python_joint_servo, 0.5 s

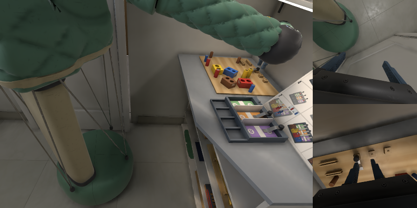R joints 58 57 -62 69 74 -84 58, 851 -636 854, 0 1 -100, -76 -65 0, 35. L joints -67 -12 23 138 17 -73 -26, 14 352 656, 0 0 -100, 0 100 0, 110. Torso joints 737. Base. Camera -295 -707 1306, 61 44 -65, 63 -77 7
right.servo_j([1.005, 0.989, -1.079, 1.209, 1.291, -1.470, 1.016])
right.gripper.move(0.035)
left.servo_j([-1.161, -0.210, 0.404, 2.412, 0.302, -1.273, -0.445])
left.gripper.move(0.110)
torso.move(0.737)
base.move(0.000, 0.000, 0.000)

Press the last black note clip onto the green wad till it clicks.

right.servo_j([1.034, 0.928, -1.079, 1.131, 1.265, -1.476, 0.996])
left.servo_j([-1.162, -0.211, 0.403, 2.412, 0.302, -1.271, -0.445])
